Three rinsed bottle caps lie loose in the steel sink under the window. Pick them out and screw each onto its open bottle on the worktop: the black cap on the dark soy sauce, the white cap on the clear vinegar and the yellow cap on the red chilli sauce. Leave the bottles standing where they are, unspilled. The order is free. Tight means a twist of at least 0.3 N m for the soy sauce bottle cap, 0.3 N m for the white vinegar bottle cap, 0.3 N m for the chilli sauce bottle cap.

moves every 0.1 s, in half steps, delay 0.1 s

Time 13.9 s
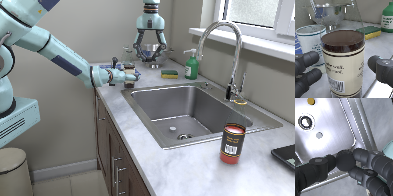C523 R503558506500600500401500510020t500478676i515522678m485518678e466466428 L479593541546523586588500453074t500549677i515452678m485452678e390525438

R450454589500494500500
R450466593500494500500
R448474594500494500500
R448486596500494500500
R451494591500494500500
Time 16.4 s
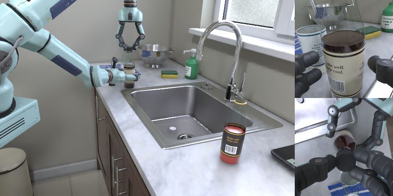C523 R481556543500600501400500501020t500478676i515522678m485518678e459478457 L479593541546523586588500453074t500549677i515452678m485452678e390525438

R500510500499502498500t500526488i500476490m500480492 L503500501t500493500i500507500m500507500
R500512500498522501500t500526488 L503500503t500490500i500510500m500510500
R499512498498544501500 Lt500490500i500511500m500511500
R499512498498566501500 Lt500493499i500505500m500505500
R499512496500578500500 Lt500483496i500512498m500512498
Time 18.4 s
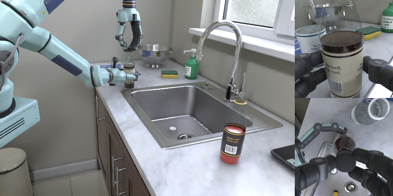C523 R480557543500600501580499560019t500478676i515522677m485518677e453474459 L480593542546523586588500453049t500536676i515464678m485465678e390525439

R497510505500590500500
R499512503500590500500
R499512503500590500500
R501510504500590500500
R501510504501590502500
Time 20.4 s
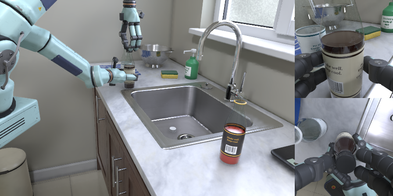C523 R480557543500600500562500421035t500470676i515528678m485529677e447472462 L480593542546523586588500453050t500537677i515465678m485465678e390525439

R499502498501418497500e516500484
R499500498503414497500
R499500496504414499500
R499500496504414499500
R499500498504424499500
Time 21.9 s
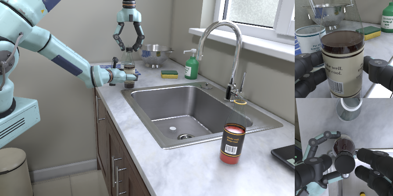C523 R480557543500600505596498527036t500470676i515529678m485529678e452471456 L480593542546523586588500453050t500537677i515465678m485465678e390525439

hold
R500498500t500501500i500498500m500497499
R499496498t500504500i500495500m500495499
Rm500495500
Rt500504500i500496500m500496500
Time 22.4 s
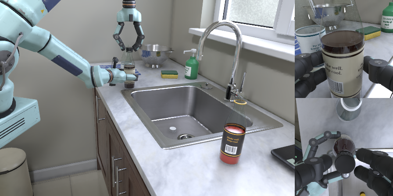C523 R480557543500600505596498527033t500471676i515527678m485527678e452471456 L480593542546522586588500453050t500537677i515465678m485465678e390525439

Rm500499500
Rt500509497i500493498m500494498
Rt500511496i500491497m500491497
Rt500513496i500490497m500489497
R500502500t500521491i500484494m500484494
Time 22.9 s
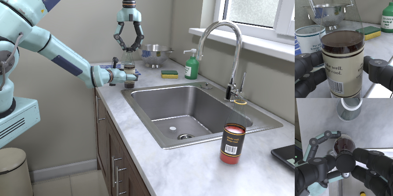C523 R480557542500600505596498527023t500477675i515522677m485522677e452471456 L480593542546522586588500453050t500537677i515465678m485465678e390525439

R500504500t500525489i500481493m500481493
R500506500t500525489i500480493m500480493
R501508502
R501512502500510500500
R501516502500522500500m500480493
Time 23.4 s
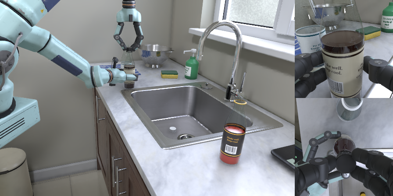C523 R480557542500600505596498527020t500478675i515521677m485521677e452471456 L480593541546522586588500453050t500537677i515465678m485465678e390525439

R501518502500532500500
R501522502498540501500
R501524502498542501500
R501524502498540501500
R501526502498538501500
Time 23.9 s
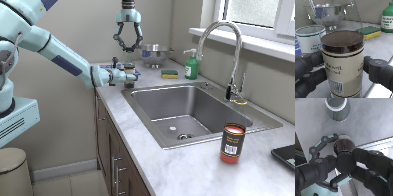C523 R480557543502600505600498499020t500479675i515521677m485521677e451470457 L480593541546522586588500453050t500537677i515465678m485465678e390525439

R501526502498538501500
R501528502499540503500e502508508
R503528501499540503500e502510508
R503530501498538501500e499510511
R501530502496538501500e498510513
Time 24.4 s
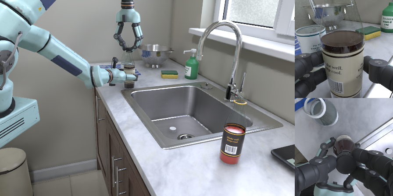C523 R480558543503600505593499465020t500479675i515521677m485521677e449470458 L480593541546522586588500453050t500537677i515465678m485465678e390525439

R501530502496540501500
R503528501499538503500
R500526500499532503500
R500526500499524503500
R498526501498516501500
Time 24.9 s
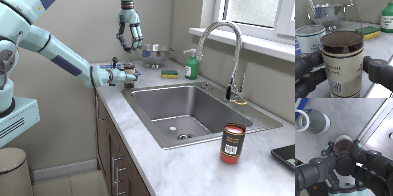C523 R480558543504600503578498437019t500478675i515517675m485522677e448470460 L480593541547522586588500452050t500536676i515465678m485464678e390525439

hold
hold
hold
hold
hold
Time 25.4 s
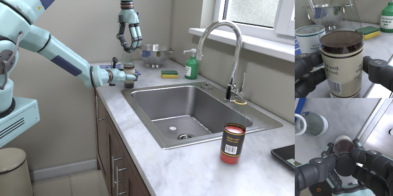C523 R480558543505600502574498433019t500478675i515517675m485522677e447470460 L480593541547522585588500452050t500536676i515464678m485464678e390525439

L501504504
hold
hold
R499516498499498503500t500519492i500488496m500484495
R499508498501496502500t500507498i500496499m500494499
R500506500501496502500t500499500i500499500m500500501
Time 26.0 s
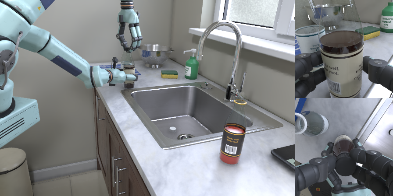C523 R480558543505600502576498435019t500478675i515517676m485522677e447470460 L480593541547522586588500452050t500536676i515464678m485464678e390525439

R500504500i500501500m500501500 Lt500492499i500507499m500507499
R500500500500498500500 Lt500497500i500502500m500502500
R497494499500498500500t500500499i500501500m500501500 Lt500501500i500499500m500499500
R497482499t500498500i500503500m500503500 L501502502
R501468496503498501500t500493500i500510501m500507500 Lt500501500i500499500m500499500
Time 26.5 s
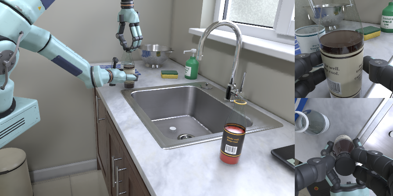C523 R480557543505600503577498437024t500475675i515519676m485525678e447470459 L480593542546522586588500453053t500538677i515463678m485463678e390525439

R512462477505488503500t500488501i500516502m500511500 Lm500499500
R524468450509478501500t500491501i500513501m500508500 Lt500502500i500497500m500497500
R538488427513470502500i500507501m500504500 Lt500507500i500494500m500494500
R544508413517464501500 Lt500511500i500491500m500491500
R549524407520460496500 Lt500508500
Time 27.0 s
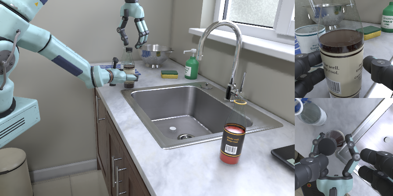C523 R486551532502599511587504451048t500464676i515535678m485535678e450462447 L480593542546523586588500453062t500543677i515459678m485458678e390525440

R550534411521462493500 Li500495500
R550544417520466490500
R551554423519468488500
R550564432517470486500
R552572438517474486500
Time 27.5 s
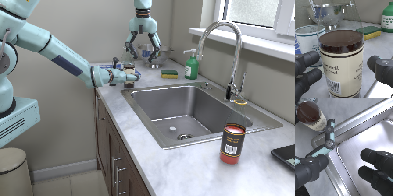C523 R499562511504595530599501483048t500464676i515535678m485535678e455455424 L480593542546523586588500453073t500549677i515453678m485453678e390525440

R548578447517478486500
R548584452516480484500 L497498499
R544590461517484486500 L493488492
R542594468515488487500e557550482 L490474482
R545594484512492490500e563562493 L484458467
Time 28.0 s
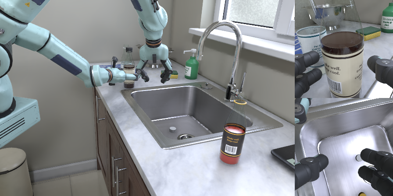C523 R512584498509589544600490501048t500464676i515535678m485535678e465461415 L479592541546523586588500453073t500549677i515453678m485453678e390524439

R545594503508494493500 L479444458
R547596515 L475436453e486434442
R547596523 L472432452
R546592527 L473426454
R544590528 L474422458
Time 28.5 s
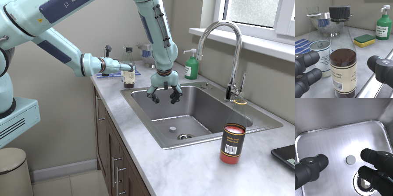C523 R524609500510587549599486504048t500464676i515535678m485535678e481481416 L473576529547523586588500452073t500549677i515453678m485453678e387509425

R544588528 L476412470499502503500
R542584527 L479408486497506505500
R531562520 L478430509494512506500
R519538515 L479462526490518507500e460422554
R512524511 L477480534490520509500e457424585
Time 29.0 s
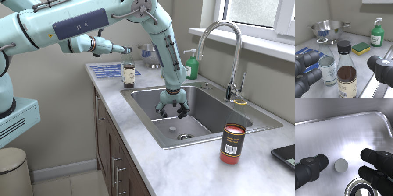C523 R534629506510587549599486504048t500464676i515535678m485535678e491502424 L468557525551527581584501446074t500549677i515453678m485453678e378487421

R506516506 L478486538492524509500e450426608
R501506504 L481488539492526507500e441434621
L480490542491528505500e435446627
L480492542493528504500e431460628
L480496544493530504500e427472630
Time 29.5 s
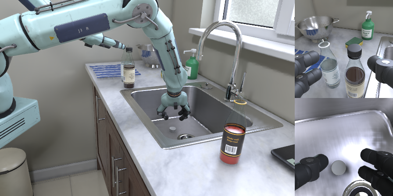C523 R536631507511587549599486504048t500464676i515535678m485535678e492506425 L463554535565536566571502429074t500549677i515453678m485453678e365470447

L482496543494530502500e428484625
L482500543496530499500e430496616
L482500541497528499500e430506610
L483502541497526499500e432514603
L485502538497526497500e433524601
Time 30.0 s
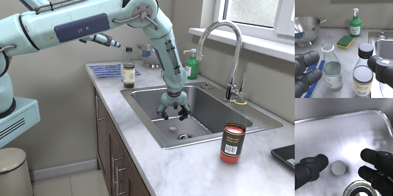C523 R536631507511587549599486504048t500464676i515535678m485535678e492506425 L459553545579539547551500414074t500549677i515453678m485453678e348467476

L484504536499526496500
L486506536501524496500
L488506535500522494500
L489508531500522494500
L487508531500520494500
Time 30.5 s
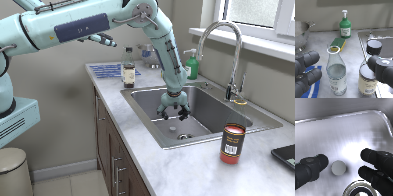C523 R536631507511587549599486504048t500464676i515535678m485535678e492506425 L456554553588536530533499405074t500549677i515453678m485453678e331475499

L490510528500518494500
L493512525501514491500
L493512525501514491500
L495512523502514493500
L493512525502512493500
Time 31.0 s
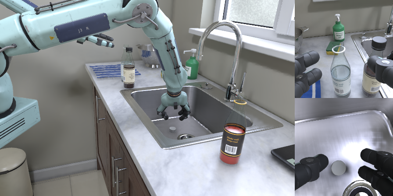C523 R536631507511587549599486504048t500464676i515535678m485535678e492506425 L454557559594531518519499402074t500549677i515453678m485453678e317491516

L496530528503516491500e507552521
L501556535505520488500e525570519
L506568527503518491500
L509560514500510494500
L507534502
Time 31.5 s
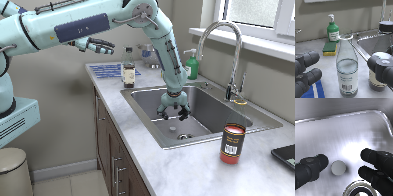C523 R536631507511587549599486504048t500464676i515535678m485535678e492506425 L454568567597523505505500400074t500549677i515453678m485453678e319507523

hold
hold
hold
hold
hold
L501498497
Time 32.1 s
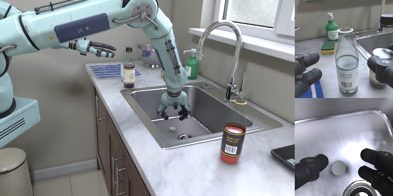C523 R536631507511587549599486504048t500464676i515535678m485535678e492506425 L455571566597522504504500400074t500549677i515453678m485453678e320512524

hold
L499498498
hold
hold
R500512500 L508510500
R500526500 L519522500
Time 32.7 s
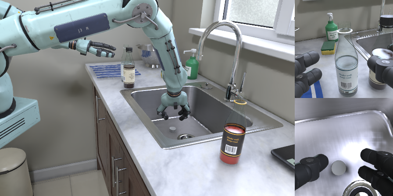C523 R536631507511587549599486504048t500464676i515535678m485535678e492506425 L455571566597522504504500400074t500549677i515453678m485453678e320512524

R499542498 L534538500
R499550498 L542546500
R499546498 L546554498
R500536500t500501500i500499500m500499500 L546556500
R502526499t500505500i500495500m500495500 L546556500
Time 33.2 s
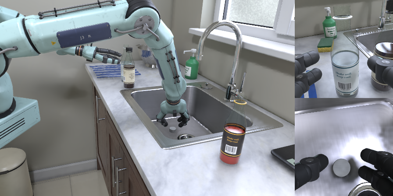C523 R535641507510587549599486504048t500464676i515535678m485535678e494514426 L463580566597523504504500400074t500549677i515453678m485453678e330522522

R500518500t500508500i500492500m500492500 L544550499
Rt500510500i500490500m500490500 L535540499
Rt500511500i500489500m500489500 L525528500
Rt500501500i500499500m500499500 L513514500
Rt500504499i500497499m500496499
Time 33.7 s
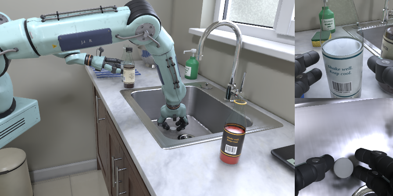C523 R536645507511587549599486504027t500475676i515524678m485525678e494518426 L474592566597523504504500400074t500549677i515453678m485453678e342536517

Rt500511495i500493497m500491496
Rt500518493i500487496m500485495 L498500501
hold
Rt500515495i500493498m500482495
Ri500496499m500480494
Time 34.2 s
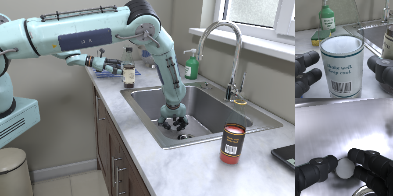C523 R536645507511587549599486504017t500480675i515513674m485526678e494518426 L474593566597523504504500400074t500549677i515453678m485453678e342536517

Ri500497499m500479493
Rm500478493
hold
hold
R499482498
R497460499
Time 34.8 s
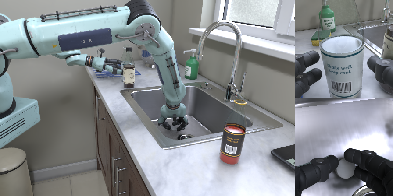C523 R536645507511587549599486504015t500481675i515509673m485527679e494518426 L474593566597523504504500400074t500549677i515453678m485453678e342536517

R493434498
R486416496
R476400491
R467394487
R460390487i500499500m500477492
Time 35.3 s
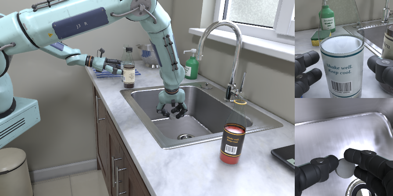C523 R532625506511587549599485503015t500481675i515509673m485527679e490501424 L474593566597522504504500400074t500549677i515453678m485453678e342537517

R458392488
R460392487
R461392489501498502500
R460392498498494501500
R459392509496488501500
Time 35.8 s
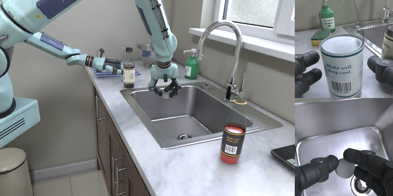C523 R522596502511586549599485504014t500480675i515508673m485526678e478476418 L474593566597522504504500400074t500549677i515453678m485453678e342537517

R460396525494480502500
R462400539494472500500
R467408554494466500500
R469416562494462500500
R468424566494460502500
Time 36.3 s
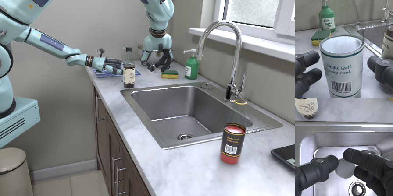C523 R511570511501589546595485527014t500480675i515508673m485526678e466463418 L474593566597522504504500400074t500549677i515453678m485453678e342536517

R469430568494460502500
R468436571496460501500
R466442573499460503500e516532545
R464450578501460504500
R466460578503462503500
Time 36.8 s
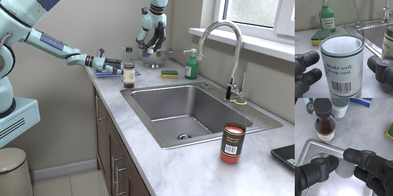C523 R502553530484590540579488560014t500480675i515508673m485526678e467467428 L474593566597523504504500400074t500549677i515453678m485453678e342536517

R461468583503462503500
R461474583503462503500
R464484578505466503500
R467492569505470503500
R471494561505474503500
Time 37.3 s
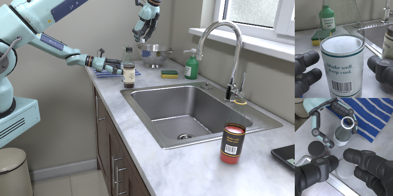C523 R493546550469588535556488582014t500480675i515508673m485526678e469481448 L474593566597523504504500400074t500549677i515453678m485453678e342536517

R477494553505478503500
R483496539505486503500t500513496m500476491
R491498519
R497498505502498499500
hold
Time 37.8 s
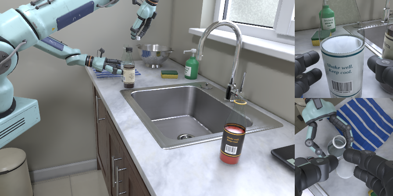C523 R488545560462587532544486589015t500480676i515508673m485526678e466494463 L474593566597523504504500400074t500549677i515453678m485453678e342536517

hold
R489502504
R473504508
R455508516
R445512524502500499500
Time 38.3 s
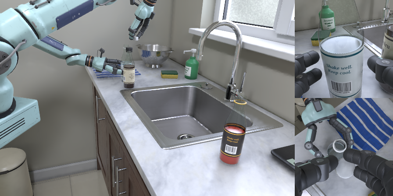C523 R484546561462587533544486589015t500480676i515508673m485526678e465493463 L474593566597523504504500400074t500549677i515453678m485453678e342536517

R446518523
R457524516
R478524509
R492522502
R500520500
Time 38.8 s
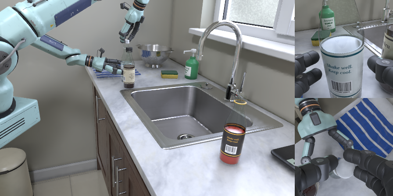C523 R474551566463587533543485589015t500480676i515508673m485526678e464489462 L474593566597522504504500400074t500549677i515453678m485453678e342536517

R500518500
R500516500
R500510500
R500504500
hold
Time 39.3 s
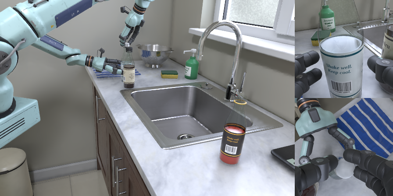C523 R474555566463586533543485589015t500479676i515508673m485525678e465490461 L474593566597523504504500400074t500549677i515453678m485453678e342536517

hold
R500506500 L499500503t500498500i500502500m500502500
R499510498500502500500 L497500503t500495500i500505500m500505500
R499512498500516500500 L497500505t500491500i500509500m500509500
R498512501498532501500 L497500505t500489500i500511500m500511500
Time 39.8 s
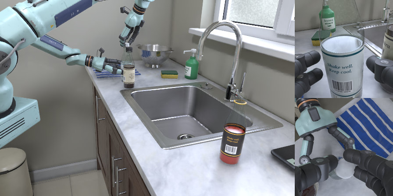C523 R474555566463586535545484588015t500479676i515508673m485525678e465489461 L474593566597522504504500400068t500546677i515455678m485456678e342536517

R496512501498550501500 Lt500497500i500502500m500502500
R494512502498560501500e463428470 Lt500493498i500505499m500505499
R496510501500562500500e443424484 Lt500486496i500509498m500509498
R499510503500562500500e439434492 Lt500481495i500513497m500513497
R501512502498562501500
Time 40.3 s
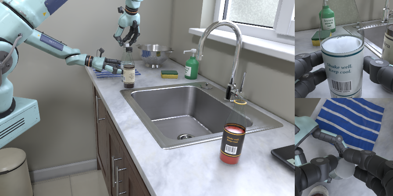C523 R473555567483586548580484558015t500479676i515508673m485525678e458474453 L473593566597522504504500400051t500537676i515464677m485464677e342537517

R500512500498560501500 Lt500481495i500514497m500515497
R499512503498558501500
R499512503498558501500 Lt500482496m500514498
R499512503498560501500 Lt500483496i500512498m500512498
R499512503498560501500 Lt500484496i500511498
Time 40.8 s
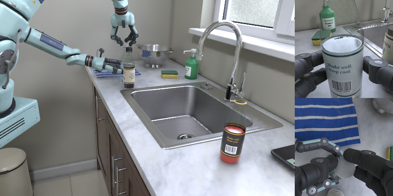C523 R474556567508586550598485510015t500479676i515508673m485525678e443463455 L473593566597522504504500400049t500536676i515466677m485465678e342537517

R499512503497560499500 Lt500485496i500510498m500511498
R501512502497562499500 Lt500486497i500509498m500510498
R501512504497566499500 Lm500509498
R503512503497570499500 Lt500487497i500508498
R503510503499572498500e417540564 Lm500508498
